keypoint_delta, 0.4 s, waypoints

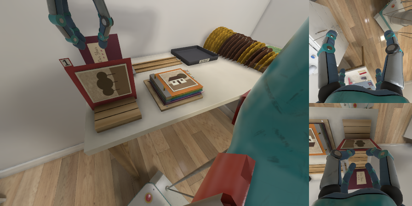R -131 63 245, -9 100 -1, -93 -8 37, 39, tips 0 -26 123, 26 0 123, 0 26 123, -26 0 123. L -519 -100 -222, 0 100 -1, 71 1 71, 126, tips 0 73 123, 73 0 123, 0 -73 123, -73 0 123. Base. Head -45 46. Camera 247, 0 72 70, 100 0 0

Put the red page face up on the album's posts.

R499519501487499504511501495t500508500i494500500m500494500r506500500 L499501500502498501501500501 B500500500 E501500
